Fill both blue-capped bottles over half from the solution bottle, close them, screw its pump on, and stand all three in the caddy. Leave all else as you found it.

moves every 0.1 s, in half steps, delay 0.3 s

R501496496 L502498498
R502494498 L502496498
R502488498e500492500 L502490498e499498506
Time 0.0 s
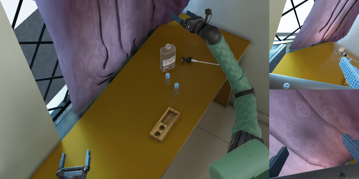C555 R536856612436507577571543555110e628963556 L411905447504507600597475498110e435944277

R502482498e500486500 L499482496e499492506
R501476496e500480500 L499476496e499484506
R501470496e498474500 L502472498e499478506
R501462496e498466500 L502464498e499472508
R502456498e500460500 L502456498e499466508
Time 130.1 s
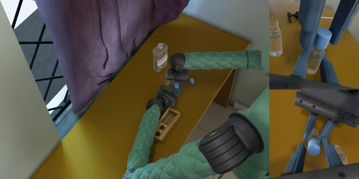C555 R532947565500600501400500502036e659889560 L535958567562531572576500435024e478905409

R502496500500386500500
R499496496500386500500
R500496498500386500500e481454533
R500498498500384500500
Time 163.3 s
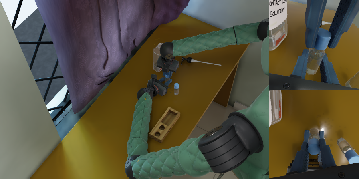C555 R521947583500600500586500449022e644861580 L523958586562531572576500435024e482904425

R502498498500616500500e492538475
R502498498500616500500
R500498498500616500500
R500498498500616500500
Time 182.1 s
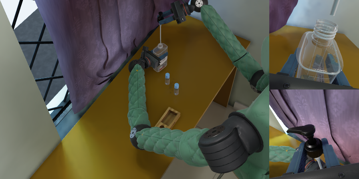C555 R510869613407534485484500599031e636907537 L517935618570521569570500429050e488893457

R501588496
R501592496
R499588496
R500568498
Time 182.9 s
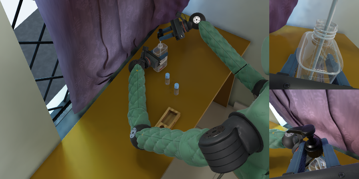C555 R510899613407534485484500599031e639914527 L517935618570521569570500429050e488893457

hold
hold
hold
hold
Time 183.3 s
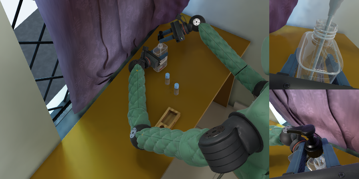C555 R510903613407534485484500599031e640914526 L517935618570521569570500429050e488893457

R500496498
hold
hold
R499514496
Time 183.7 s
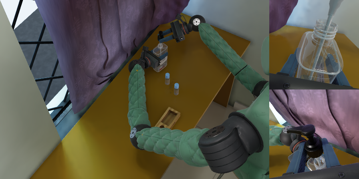C555 R510903613407534485484500599031e640914526 L517935618570521569570500429050e488893457

R497530496
R497542496
R498540498
R499532496
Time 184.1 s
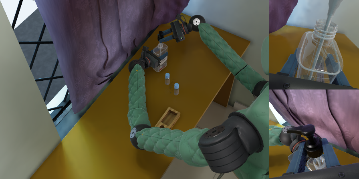C555 R510904613407534485484500599031e640914526 L517935618570521569570500429050e488893457

R499520496
R499514496
R500512498
hold
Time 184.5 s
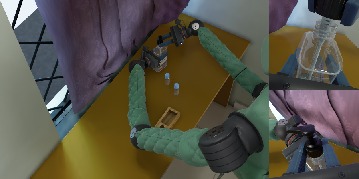C555 R509913613407534485484500599031e639915524 L517935618570521569570500429050e488893457

R500502498498500500500
hold
hold
R500502498498500500540
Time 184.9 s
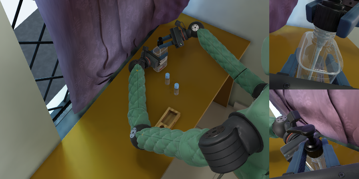C555 R509915613407534485484499599031e639915523 L517935618570521569570500429050e488893457

R500502498498500500540
R500502498500500500540
R499498496500500500540
R499496496500500500522
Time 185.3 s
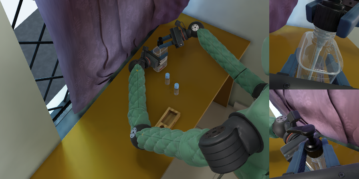C555 R509915613407534485484500599031e639915523 L517935618570521569570500429050e488893457

hold
hold
hold
hold
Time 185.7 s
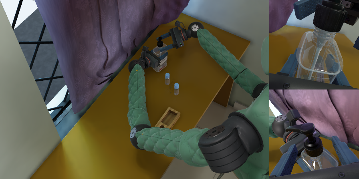C555 R509916613407534485484500599071e639915523 L517935618570521569570500429050e488893457

hold
hold
hold
R499496496502498498500
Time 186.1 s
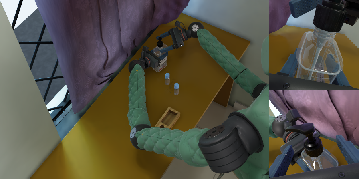C555 R509916613407534485484500599088e639915523 L517935618570521569570500429050e488893457

R499494496503494493500
R499494496506488487500
R499494494509482478500
R499494494510478474500
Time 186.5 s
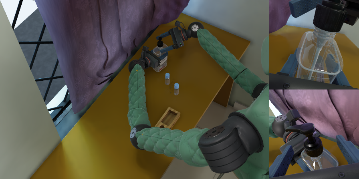C555 R509916613407535484483500599088e639915523 L517935618570521569570500429050e488893457

R499492494510476474500
R499492494510476474500
R499492494510476472500
R499492494512476472500
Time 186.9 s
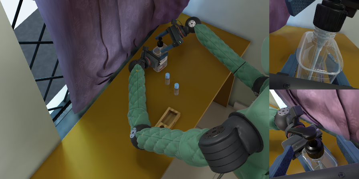C555 R509916612414545478474498597088e640910532 L517935618570521569570500429050e488893457

R501492496512476472500
R503494495512476474500
R501492496515476476500
R501494496517476475500
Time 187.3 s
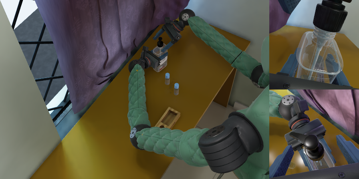C555 R509915612431564468455497589088e638902544 L517935618570521569570500429050e488893457

R504496497519476477500
R504498499519476479500
R504498499521476481500
R504498499523476480500
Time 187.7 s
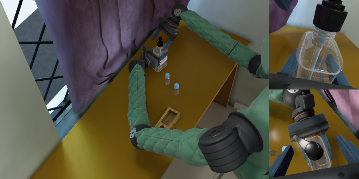C555 R509914612450579465440498580088e634894553 L517935618570521569570500429050e488893457

R506500497524476482500
R504498499524476482500
R504500499524476482500
R502496502524476482500
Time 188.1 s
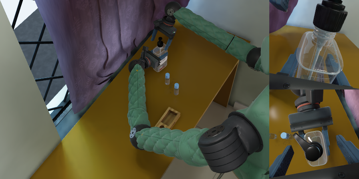C555 R510915612468590470427496568088e632887559 L517935618570521569570500429050e488893457

R504498501522476483500
R504496501522478483500e479466523
R504498501522478483500
R502496502520480485500
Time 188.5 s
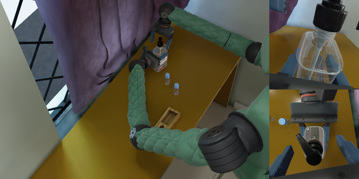C555 R511915612484597482415496553088e631882563 L517935618570521569570500429050e488893457

R502498500515486490500
R502496498509474495500
R502496498504448497500
R500496498500428500500
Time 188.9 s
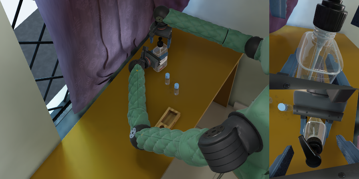C555 R512916613497600496408499539088e630877567 L517935618570521569570500429050e488893457

R500496498500422500500
R499496496500420500500
R499498496500420500500e493468519
R500496498500416500500
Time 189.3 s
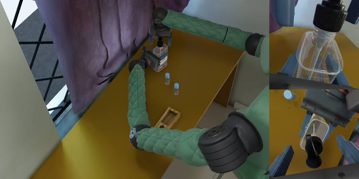C555 R512916614500600500400500507088e631873570 L517935618570521569570500429050e488893457

R500494498500404500500
R499496496498396500500
R500496498498394500500
R500496498500392500500
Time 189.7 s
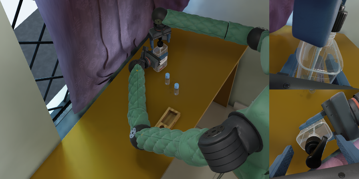C555 R512916614500600500414501449088e632867574 L517935618570521569570500429050e488893457

R499496496500392500500e488466516
R499496496498392500500
R502496498500390500500
R502498498500392502500
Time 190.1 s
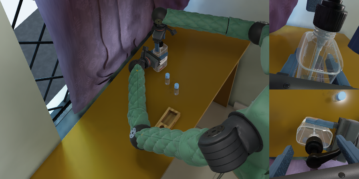C555 R512916614501600500473500404088e634861578 L517935618570521569570500429050e488893457

R500494498500392502500
R497494496500392500500e481472511
R499496496500390500500
R500496498500392500500
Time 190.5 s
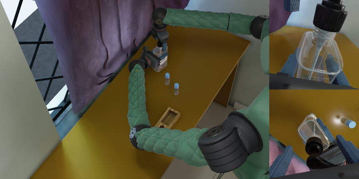C555 R512916614500600500549500413088e635855582 L517935618570521569570500429050e488893457

R502496498500392500500
R499496496500392500500
R499498496500392500500e479478505
R499496496500414500500
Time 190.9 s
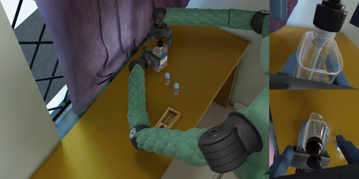C555 R512916614500600500596500473088e635850585 L517935618570521569570500429050e488893457

R500494498500458500500
hold
hold
hold
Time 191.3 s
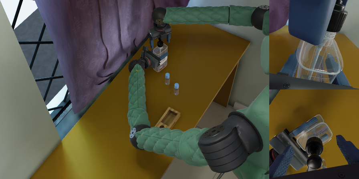C555 R512916614500600500590500544088e635844587 L517935618570521569570500429050e488893457

R499496496500500500460
R499496496500500500460
R499496496500500500460
hold
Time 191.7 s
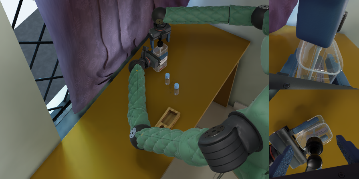C555 R512916614500600500587500548088e635844587 L517935618570521569570500429050e488893457

R500496498500500500460
R500496498500500500460
R502498498500500500460
hold
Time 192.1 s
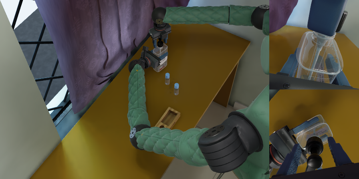C555 R512916613500600500587500549055e635844587 L517935618570521569570500429050e488893457

R499498496
hold
hold
R499498496500544500500
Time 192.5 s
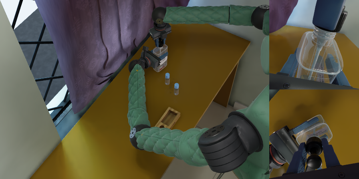C555 R512916614500600499587500549031e635844587 L517935618570521569570500429050e488893456

R499498496500586500500
R499498496500604500500
R499498496502610500500e480524487
R499498496500612500500
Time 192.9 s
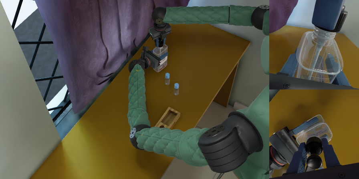C555 R512916614500600499592500538031e635845586 L517935618570521569570500429050e488893457

R499498496500608500500
R500498498500606500500
R500498498500608500500
R499498496500608500500e478524485
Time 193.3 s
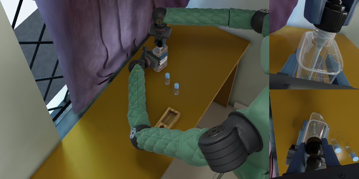C555 R512916614500600500596500472031e635850584 L517935618570520569570500429050e488893456

R499498496500610500500
R499498496500608500500
R499498496500610500500
R498498498500608500500
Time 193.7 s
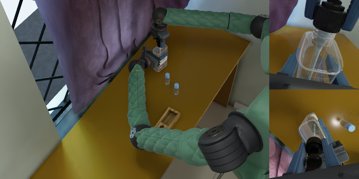C555 R512916614500600500541500409031e635856582 L517935618570521569570500429050e488893457

R498498498500608500500
R500498498500606500500e473528480
R500498498500610500500
R500498498500610500500
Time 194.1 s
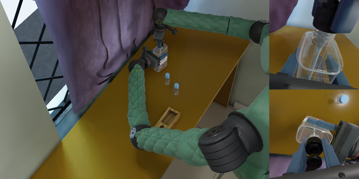C555 R512916613500600500464500407031e634862578 L517935618570521569570499429050e488893457

R500498498500608500500
R500498498500608500500e470528474
R500498498500608500500
R500498498500610500500
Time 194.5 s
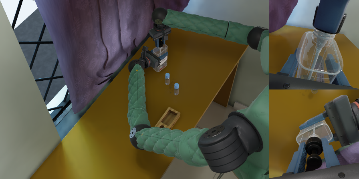C555 R512916613500600500409501459031e632869574 L517935618570521568570499429050e488893457

R500498498500608500500
R500498498500608500500e465528469
R500498498500608502500
R500498498500608502500
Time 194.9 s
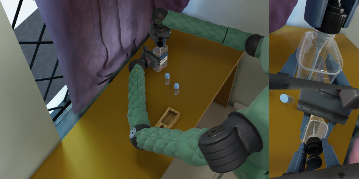C555 R512916613501600500406501535031e629876568 L517935618570521568570499429050e488893457

R500498498500608500500
R500498498500606500500e458524464
R500498498500600500500
R500498498500564500500
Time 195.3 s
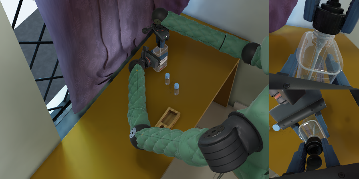C555 R512916613500600500458500591031e625883561 L517935618570521568570500429050e488893457

R499498496500526500500
hold
hold
R502498498500498500540
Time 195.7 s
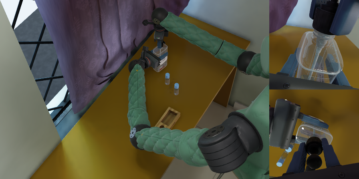C555 R512916614501600500520500598031e620889553 L517935618570521568570500429050e488893457

R502498498500498500540
R502498498500500500540
R500496498500500500540
R500496498500500500527
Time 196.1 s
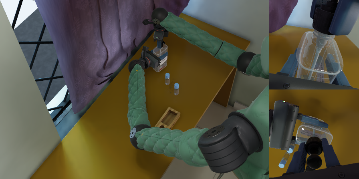C555 R512916613500600500524500597031e620889553 L517935618570521569570500429050e488893457

hold
R501496496500492500500
R499496496500454500500e502476524
R500496498500414502500
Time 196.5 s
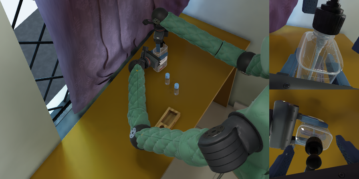C555 R512917614500600500524500597086e620889553 L517935618570521569570500429050e488893457

R502496502500392502500
R502496500500386500500e515456544
R502496498500386500500
R500494498498386500500
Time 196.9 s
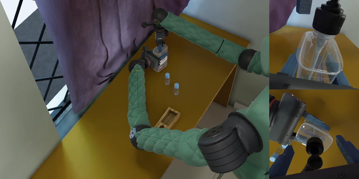C555 R512917613500600500493500600086e623887557 L517935618570521569570500429050e488893457

R499494496498386500500e503456536
R502496498498386500500
R500496498498388502500
R500496498498388502500
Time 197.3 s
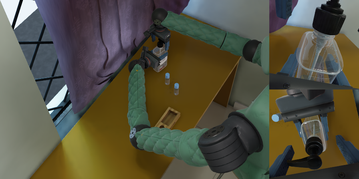C555 R512917613501600500422500563086e628879565 L517935618570521569570500429050e488893457

R500494498500386502500e496458527
R502496498500386500500
R500494498500388500500
R499498496500388500500
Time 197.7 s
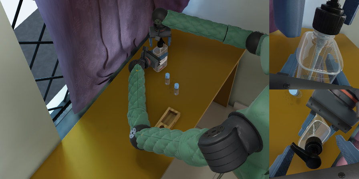C555 R512917613500600500401500486086e631871572 L517935618570521569570500429050e487893457

R500496498500386500500
R499496496500386500500e486464518
R499494496500388500500
R502496498500388500500
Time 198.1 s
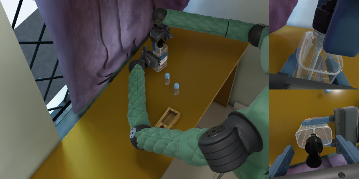C555 R512917614500600500442500418086e634864577 L517935618570521569570500429050e488893457

R500496498498386500500
R500496498498386500500
R497496496500386500500e481470511
R499498496500386500500
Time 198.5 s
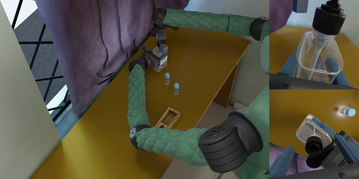C555 R512917613500600500520500402086e635857581 L517935618570521569570500429050e488893457

R500494498500386500500
R501496496500386500500
R500494498500388502500
R499496496500386500500e483478507
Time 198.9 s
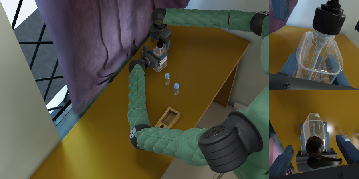C555 R512917614500600500585500448086e635851584 L517935618570521569570500429050e488893457

R500496498500388500500
R500496498500386500500
R499498496498388500500
R499494496500392500500e478482503
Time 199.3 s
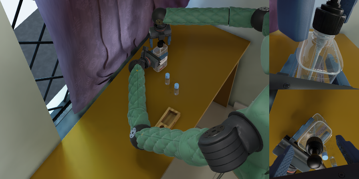C555 R512917614500600500599500517086e635846586 L517935618570521569570500429050e488893457

R499496496500430500500
hold
hold
R499496496500500500460
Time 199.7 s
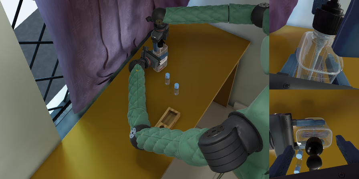C555 R512917614501600500547500588086e635841588 L517935618570521569570500429050e488893456

R501496496500500500460
R500496498500500500460
R500496498500500500460
R499496496500500500460
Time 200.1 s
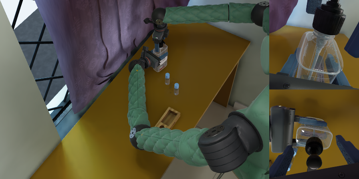C555 R512917614500600500537500593086e635841588 L517935618570521569570500429050e488893457

R499496496500502500460
hold
R500496498500500500500
R500496498500506500500
